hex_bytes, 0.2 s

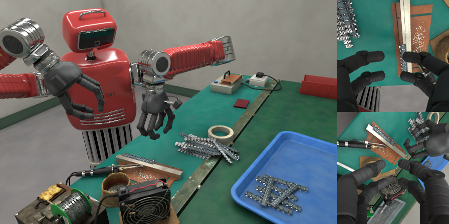R -218 288 607, 51 85 13, 83 -53 20, 19, tips 18 -19 147, 18 17 146, -18 17 146, -18 -17 146. L -58 428 679, -3 100 -7, -56 -8 -82, 26, tips 18 22 130, 18 -20 130, -18 -20 130, -18 20 130. Camera 538, -2 45 89, 100 5 0

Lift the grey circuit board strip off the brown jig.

7EF80D83272F80B7EAEC480081A7F48007C77F08007C77F08008397F073B8DB8887D9806716CB08008128108007CA8188007CA818800836818
